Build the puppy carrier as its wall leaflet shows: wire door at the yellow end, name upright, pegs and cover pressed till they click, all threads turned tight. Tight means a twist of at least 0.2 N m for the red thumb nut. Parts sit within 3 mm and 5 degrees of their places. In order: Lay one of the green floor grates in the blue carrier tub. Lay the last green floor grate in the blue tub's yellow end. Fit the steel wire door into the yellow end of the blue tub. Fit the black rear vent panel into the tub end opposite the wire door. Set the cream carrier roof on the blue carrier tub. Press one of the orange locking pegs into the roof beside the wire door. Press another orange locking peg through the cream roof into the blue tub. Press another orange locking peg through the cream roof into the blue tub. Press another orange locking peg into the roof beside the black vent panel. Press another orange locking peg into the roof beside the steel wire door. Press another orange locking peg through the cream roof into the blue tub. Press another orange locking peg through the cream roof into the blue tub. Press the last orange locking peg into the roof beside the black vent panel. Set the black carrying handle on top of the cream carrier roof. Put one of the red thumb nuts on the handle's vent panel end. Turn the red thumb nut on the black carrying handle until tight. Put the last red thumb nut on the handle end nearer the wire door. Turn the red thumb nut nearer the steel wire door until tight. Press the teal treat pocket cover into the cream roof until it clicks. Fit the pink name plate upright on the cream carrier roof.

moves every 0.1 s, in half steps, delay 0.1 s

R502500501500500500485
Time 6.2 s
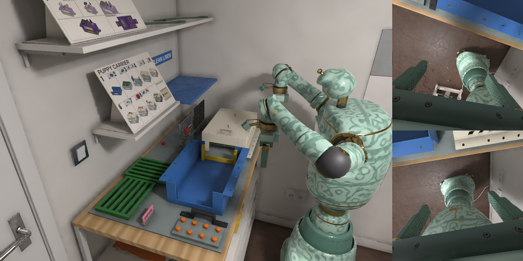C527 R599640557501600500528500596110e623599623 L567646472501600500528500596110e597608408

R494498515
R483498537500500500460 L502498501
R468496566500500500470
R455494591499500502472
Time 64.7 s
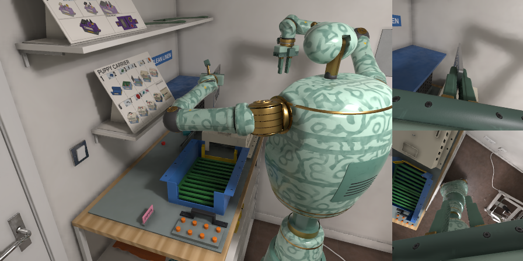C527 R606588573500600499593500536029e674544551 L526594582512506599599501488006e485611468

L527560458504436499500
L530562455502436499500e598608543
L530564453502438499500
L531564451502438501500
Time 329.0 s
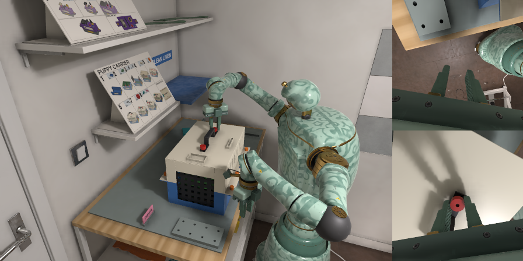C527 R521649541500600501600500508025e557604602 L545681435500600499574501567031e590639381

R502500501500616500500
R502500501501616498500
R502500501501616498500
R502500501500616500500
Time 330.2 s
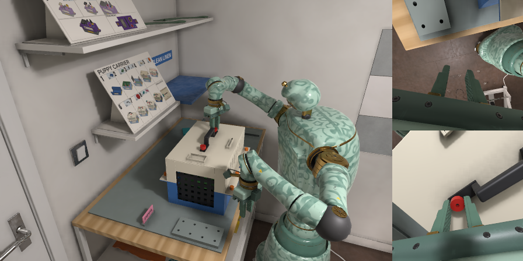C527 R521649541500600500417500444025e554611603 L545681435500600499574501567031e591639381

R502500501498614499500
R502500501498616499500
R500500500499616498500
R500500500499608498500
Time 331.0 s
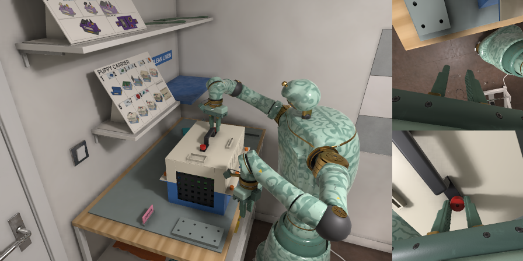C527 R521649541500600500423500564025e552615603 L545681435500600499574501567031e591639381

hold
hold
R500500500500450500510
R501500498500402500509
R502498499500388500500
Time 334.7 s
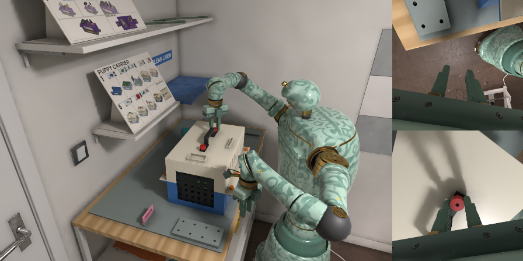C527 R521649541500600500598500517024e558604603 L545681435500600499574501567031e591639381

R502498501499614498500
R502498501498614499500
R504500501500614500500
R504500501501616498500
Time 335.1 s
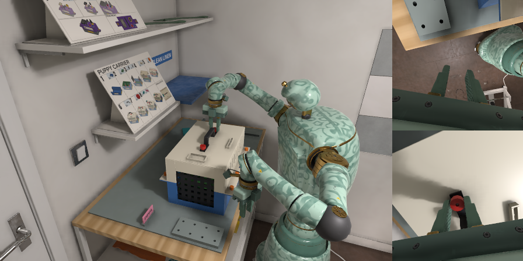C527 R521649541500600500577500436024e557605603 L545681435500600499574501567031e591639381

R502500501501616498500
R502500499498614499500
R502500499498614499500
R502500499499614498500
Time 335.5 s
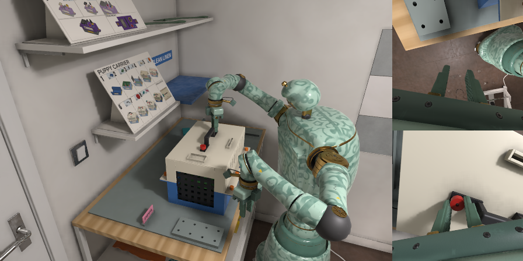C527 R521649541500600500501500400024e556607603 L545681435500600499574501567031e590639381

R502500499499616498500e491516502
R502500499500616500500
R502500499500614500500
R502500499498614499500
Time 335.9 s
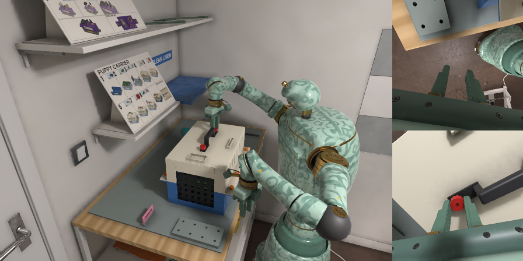C527 R521649541500600500424500436024e554610603 L545681435500600499574501567031e591639381

R502498499498614499500
R501498498499616498500
R501500498499616498500
R501498498500616500500
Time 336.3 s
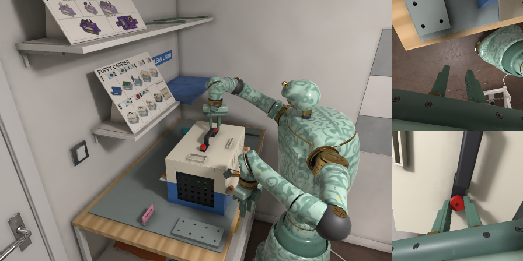C527 R521649541500600500401500516024e553612603 L545681435500600499574501567031e591639381

R501498498500610500500
R500500500500476500500
R501500502500430500500
hold
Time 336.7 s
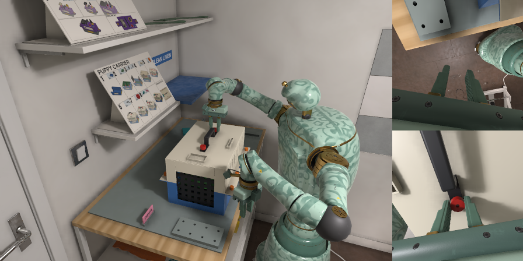C527 R521649541500600500404500527025e553613603 L545681435500600499574501567031e591639381

hold
hold
R502498501500500500490
hold
hold
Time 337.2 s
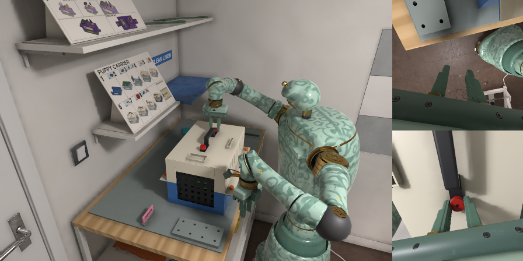C527 R521649541500600500404500527024e553613603 L545681435500600499574501567031e591639381

hold
R502498501500508500500
R502498501500532500500
R502498501500552500500
R502498501500538500500
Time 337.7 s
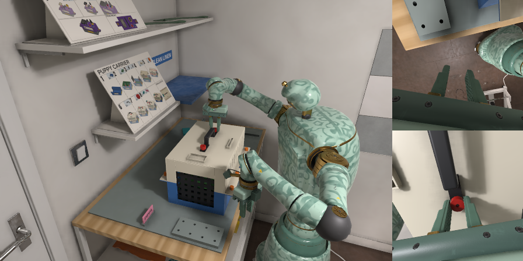C527 R521649541500600500409500540024e553613603 L545681435500600499574501567031e591639381

hold
hold
R500498500500504500510
hold
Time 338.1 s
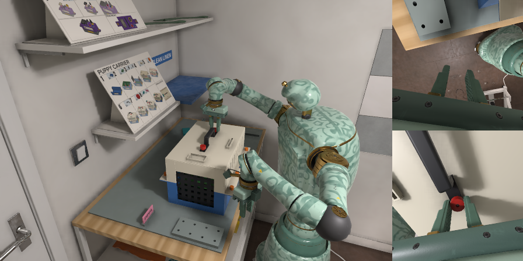C527 R521649541500600500413500550029e552613603 L545681435500600499574501567031e591639381

hold
R502484501500500500500
R502460501
R504440507499498502500
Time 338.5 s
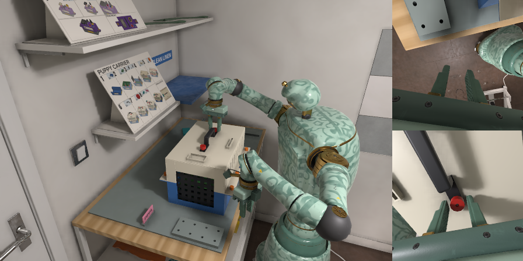C527 R521647541500600500414500551034e553611602 L545681435500600499574501567031e591639381

R507432519501496504506
R516438553500494513500
R525456593500492523505
R530470617498492527500
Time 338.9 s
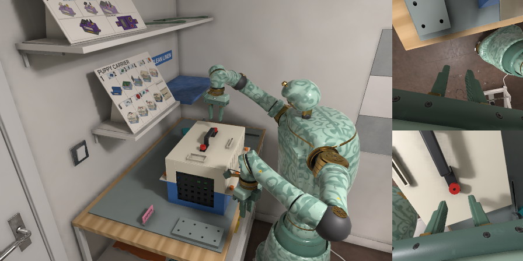C527 R523634549493600500412494548045e562605611 L545682435500600499574501567031e591639381

R531474624500492527505
R525488616503490524500
R515506606506486521506
R502530599513482514500
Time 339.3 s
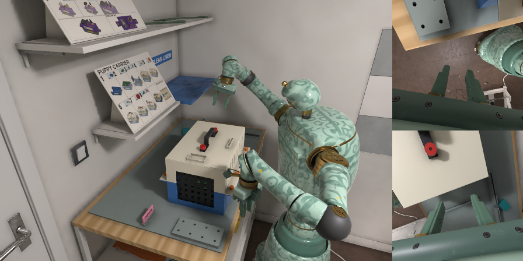C527 R529630574474597499412477541056e579610632 L545681435500600499574501567031e591639381

R490552591518478509506
R479574579522474504500
R470592568525472499506
R463604564528470496500
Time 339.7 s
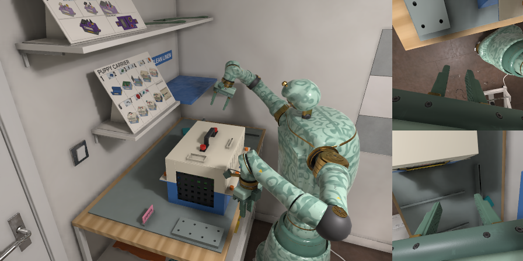C527 R526643593468595506408467521068e587621641 L545681435500600499574501567031e591639381

R459608561530470496506
R459610561530468496500
R459610561529468494506
R456604564530466496500
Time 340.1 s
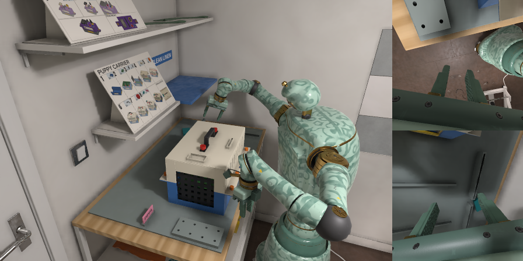C527 R517667607469593519405470491080e588630644 L545681435500600499574501567031e591639381

R453592570532462499503
R450572571531458501500e506522508
R448552570529456502503e507514506
R446536572530454505500
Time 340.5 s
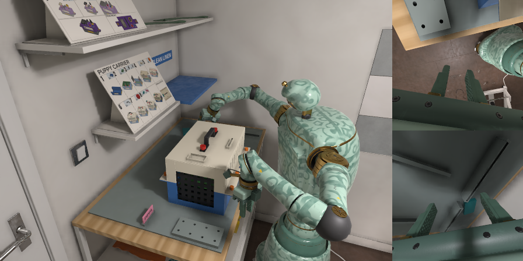C527 R507686622463588529412478457086e589636645 L545681435500600499574501567031e591639381

R442524577529450506504
R441518581529446506500
R439514580531444507503
R437512580531444507500
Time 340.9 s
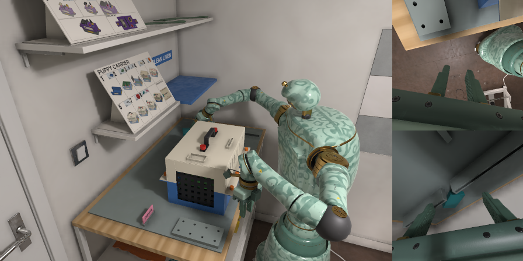C527 R495691639449580530437489423093e591639647 L545681435500600499574501567031e591639381

R437512580531444509503
R444516571524444503500
R454520559518446497500
R467524542507452490500
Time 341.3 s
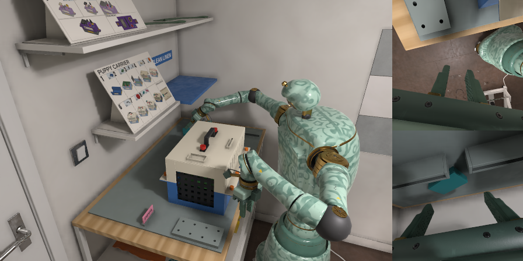C527 R482696655437575521475505403096e588641645 L545681435500600499574501567031e591639381

R480530525498460479500
R491532508491466472500
R499532498488468469500
R502520494490478478500
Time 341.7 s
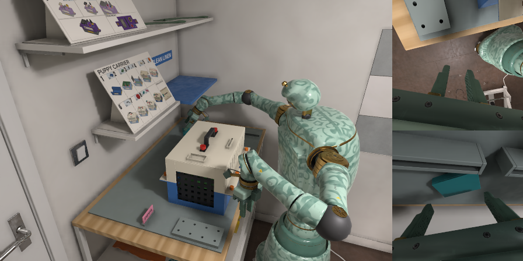C527 R479703660447585501504504400096e575643639 L545681435500600499574501567031e591639381

R500506494494490492500
hold
R502498501
hold
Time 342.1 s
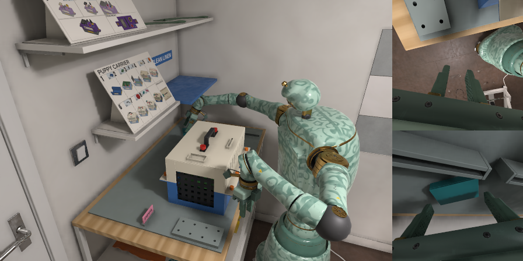C527 R479705659453588493512499401096e572644636 L545681435500600499574501567031e591639381

R502506501
R502518501502498499500
R502522501
R502520501
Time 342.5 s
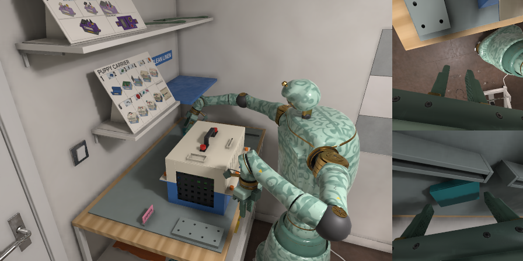C527 R479707659454589494513500401096e571646636 L545681435500600499574501567031e591639381

R502514501
hold
R500500500
R500500500502500501460
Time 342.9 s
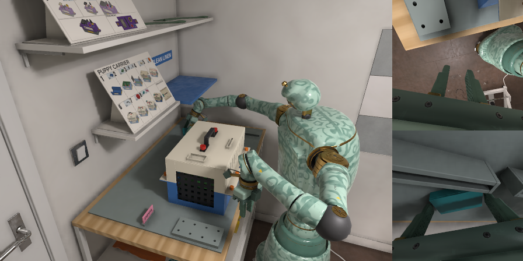C527 R479710659454589494513500401096e571647636 L545681435500600499574501567031e591639381

R500500500502500501460
R502498501500500500460
R502498501500500500490
R500498500500500500490
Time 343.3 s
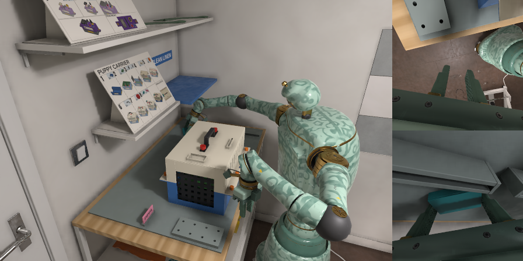C527 R479710659454589495513501401083e571647636 L545681435500600499574501567031e591639381

R501498498500500500490
hold
R502500501
hold
hold
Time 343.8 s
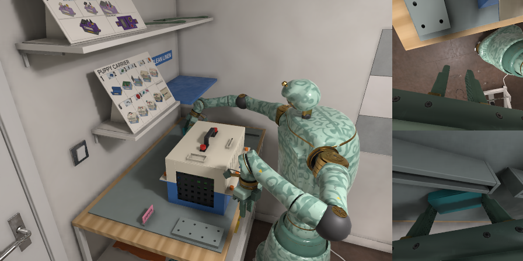C527 R479710659454589495513501401083e571647636 L545681435500600499574501567031e591639381

hold
R500480500499502504500
R497460497497504510500
R490446493496514528500e551476534
R482438489493524546500
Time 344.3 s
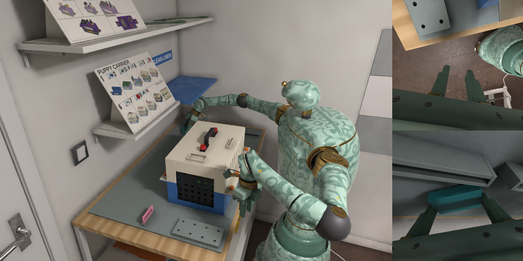C527 R478705659449586495510500400083e576643640 L545681435500600499574501567031e591639381

R484434483491526552500
R491438474493520544500
R515456454500502523500
R542476435509486498500
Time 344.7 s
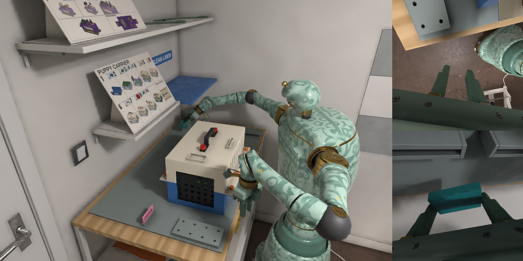C527 R476692654423564502495497400083e591642647 L545681435500600499574501567031e591639381

R565492421517474476500
R580502413524466461500
R587506409526462455500
R587506409526462455500
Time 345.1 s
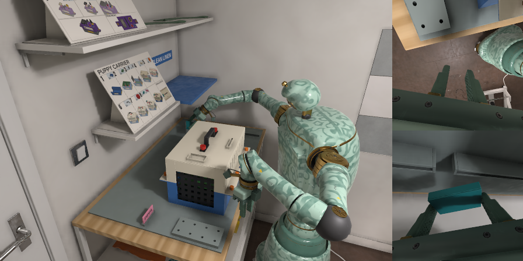C527 R490690636436577498516510402083e597641649 L545681435500600499574501567031e590639381

R587504409526462455500
R586500413524462455500
R580484419516468461500e477474493
R574466424507472469500e486470492 Le500496500
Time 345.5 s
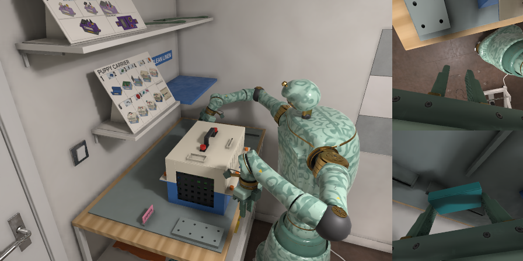C527 R508690617463593499546518413083e594637648 L545681435500600499574501567031e591639381

R566442432494478479500
R556420437481484488500
R548398441468490495500
R542384448461494499500
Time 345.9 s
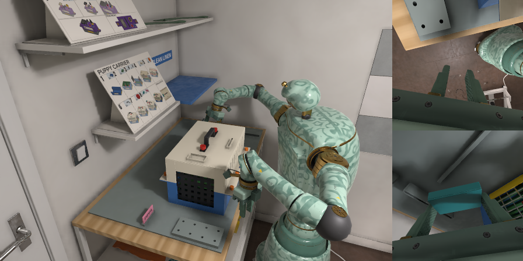C527 R521676603474596488559506420083e597634648 L545681435500600499574501567031e591639381

R538376449458494502500
R537376446460494503500
R530386440464494502500
R520402433470492504500e488468490
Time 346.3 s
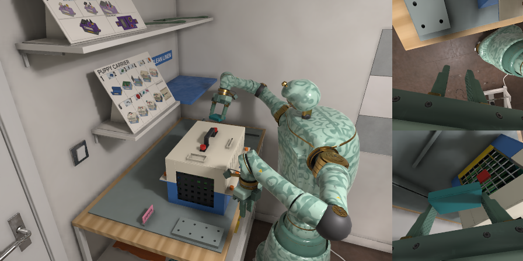C527 R528650591472587461562485423083e599632648 L545681435500600499574501567031e591639381

R505418420478488504500
R493434410486486504500
R478456398494482505500
R465472390503480505500
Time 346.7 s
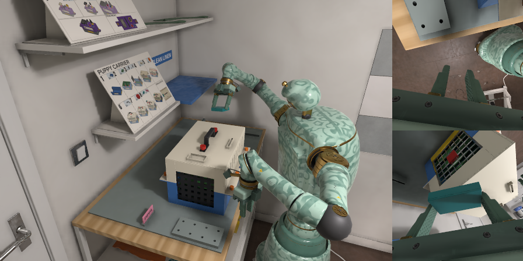C527 R528634574473581447569477431083e590622643 L545681435500600499574501567031e591639381

R459484382507480506500
R456490381508480507500e419444422
R454492380511480505500e424444411
R454494378513478506500
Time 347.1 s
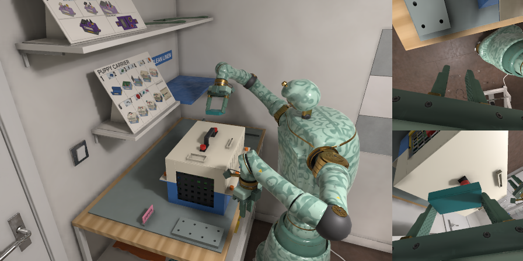C527 R520631552478583448578483440083e576612631 L545681435500600499574501567031e591639381

R454494378512478508500
R452492380510480507500
R452492380510480507500
R456496381510480507500
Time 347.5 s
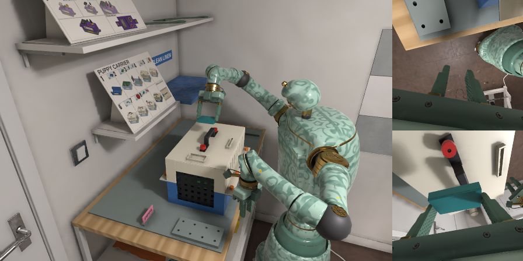C527 R508629522483587454588493453083e558602600 L545681435500600499574501567031e591639381

R464508387510482507500
R475520399507486506500
R488532413503492505500
R498540429499496504500
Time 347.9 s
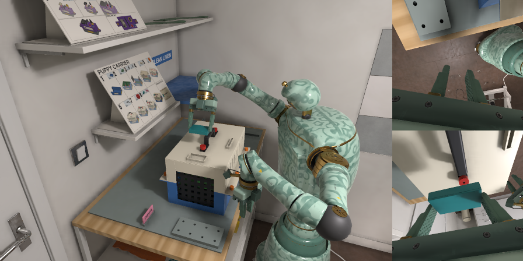C527 R501632499484589458593499464083e552602576 L545681435500600499574501567031e591639381

R504538449497498503500
R507528469
R506514485
hold
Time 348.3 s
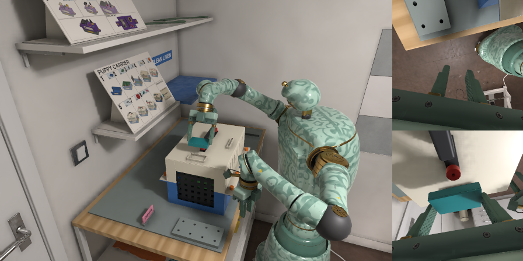C527 R501639489483589457594501465083e550605572 L545681435500600499574501567031e591639381

R502500501
hold
R501500498
R497508489502500501500
R495516476506502500500
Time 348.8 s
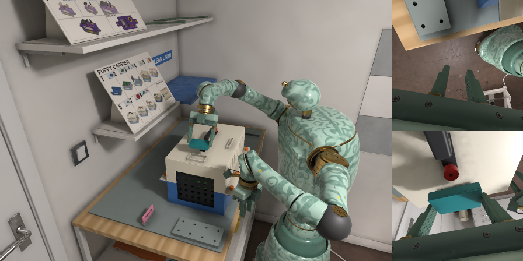C527 R501640488483589457594501465083e550606571 L545681435500600499574501567031e591639381

R492520469510502501500
R491522466510500503500
R492520469508500502500
R495518476508500502500
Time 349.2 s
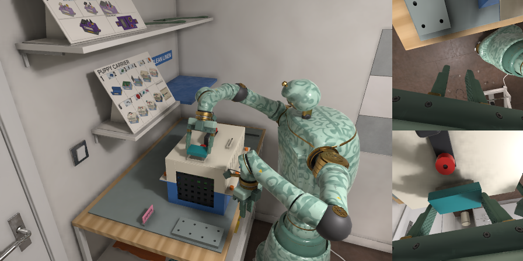C527 R499645481483591463594504465083e550608559 L545681435500600499574501567031e591639381

R496514486
R499510496
R499506504
R497502510498500499500
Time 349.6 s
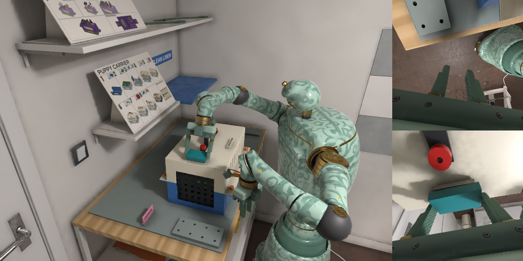C527 R499648479482592465594505465083e550609557 L545681435500600499574501567031e591639381

R497504510490502497500
R500506506480502496500
R501504502484500497500
hold
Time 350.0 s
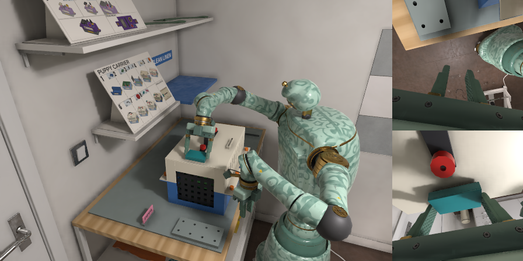C527 R498649480483589457593500464083e548610562 L545681435500600499574501567031e591639381

R502500499
R502500499
hold
hold
R502504501
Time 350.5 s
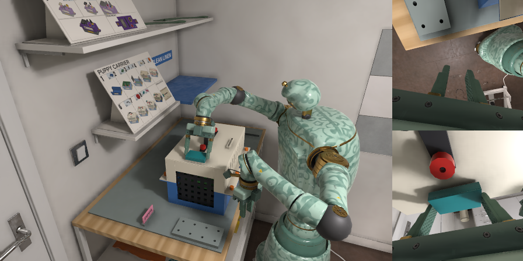C527 R498649480483589457593500464083e548611563 L545681435500600499574501567031e591639381

R502510501
R500514500
R500516500
R500520500
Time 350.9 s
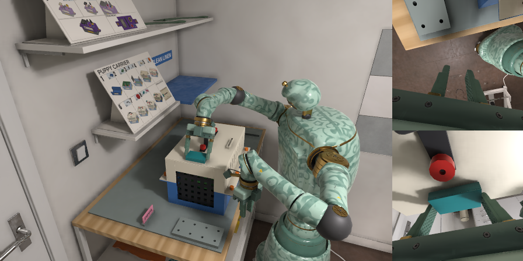C527 R499650480483588456593500464083e547612564 L545681435500600499574501567031e591639381

R500522500
hold
hold
R500512500
R502506501
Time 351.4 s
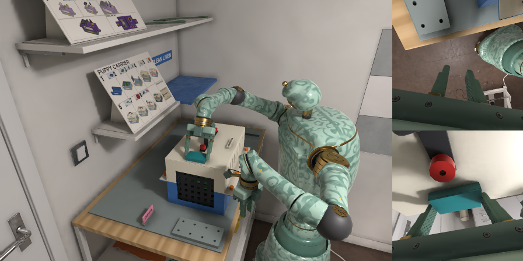C527 R498650480483588456593500464083e547612564 L545681435500600499574501567031e591639381

R502504501
hold
hold
R502502501
R502502501502500499514
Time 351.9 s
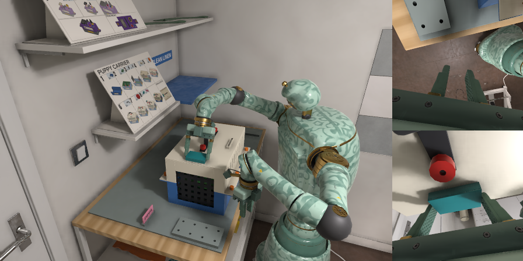C527 R498650480483588456593500464083e547612564 L545681435500600499574501567031e591639381

R502500501
hold
hold
R500496500
